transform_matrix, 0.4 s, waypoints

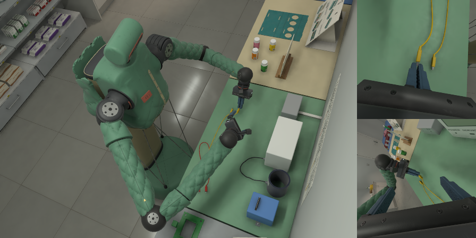R 616 95 210, -10 84 -53, 61 -37 -70, 110. L 542 298 49, 5 -47 -88, -100 2 -7, 3. Base. Camera 967 -737 1649, -38 41 -83, 87 47 -16
right matrix: 0.788 0.607 -0.101 0.616 0.391 -0.367 0.844 0.095 0.476 -0.705 -0.526 0.210; gripper: 0.110
left matrix: -0.051 -0.997 0.053 0.542 -0.880 0.020 -0.474 0.298 0.472 -0.071 -0.879 0.049; gripper: 0.003
base: 0.000 0.000 0.000

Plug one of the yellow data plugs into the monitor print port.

left matrix: -0.302 -0.938 0.168 0.563 -0.821 0.166 -0.546 0.284 0.485 -0.303 -0.820 0.063; gripper: 0.000
